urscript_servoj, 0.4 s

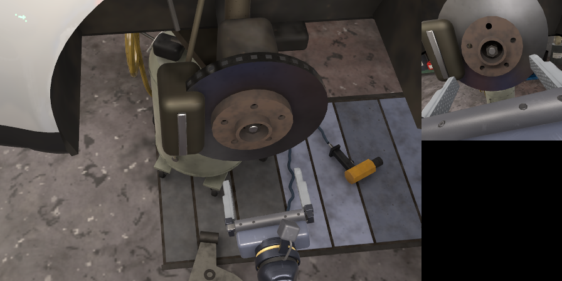R joints 1 24 60 90 91 -94, 519 213 1501, 0 100 0, 98 0 18, 110. Torso joints 595. Camera 358 -325 2355, 8 59 -80, 99 -11 2
servoj([0.0234, 0.4169, 1.0455, 1.5717, 1.5908, -1.6478])
rq_move(0)
set_torso([0.595])

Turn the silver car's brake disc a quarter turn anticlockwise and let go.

servoj([0.0411, 0.4182, 1.0426, 1.5738, 1.6096, -1.6457])
